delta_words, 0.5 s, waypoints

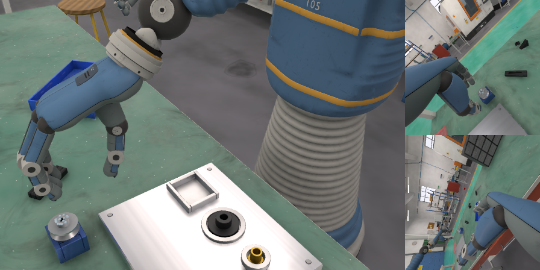R -199 373 1351, 22 -4 -97, -88 43 -21, 154, tips 26 -17 196, 37 167 198, 7 168 200, -22 168 194. L -212 464 524, -5 99 -12, 93 9 35, 72, tips 27 -26 198, 37 -123 200, 7 -124 200, -22 -125 194. Camera 628, 0 59 81, 100 -1 0

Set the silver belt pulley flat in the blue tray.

R tipaway 0t500500500 L left 44 down 30 near 12 tipnear 14 cw 17 tipright 5 close 1t500501500i500499500m500500500r500500500
